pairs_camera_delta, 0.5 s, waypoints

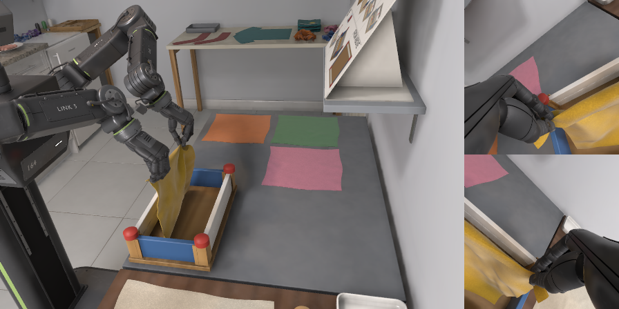R -178 47 874, -2 85 53, 98 12 -16, 0, tips 13 33 105, 18 44 106, 4 42 104, -11 38 102, -23 40 92. L -140 -35 1034, -1 86 51, -100 0 -2, 0, tips 14 -31 104, 19 -42 106, 2 -37 105, -11 -38 103, -24 -40 92. Base. Camera 713, -7 -85 -52

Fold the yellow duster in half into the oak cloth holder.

R: position x=-41 y=-33 z=-10 rotation rx=+0.6 ry=-2.0 rz=+3.1 grip=+1 thumb thumb_x=+4 thumb_y=+31 thumb_z=-17 index index_x=-1 index_y=-19 index_z=-9 middle middle_x=+0 middle_y=-6 middle_z=-3 little little_x=+1 little_y=+0 little_z=+0 | L: position x=-41 y=-31 z=-10 rotation rx=+0.1 ry=-5.6 rz=+1.3 thumb thumb_x=+3 thumb_y=-29 thumb_z=-14 index index_x=-4 index_y=+19 index_z=-9 middle middle_x=+2 middle_y=+7 middle_z=-4 ring ring_x=+0 ring_y=-1 ring_z=+0 little little_x=+0 little_y=+0 little_z=+0 | base forward=+0 left=+0 turn_left=+0.0
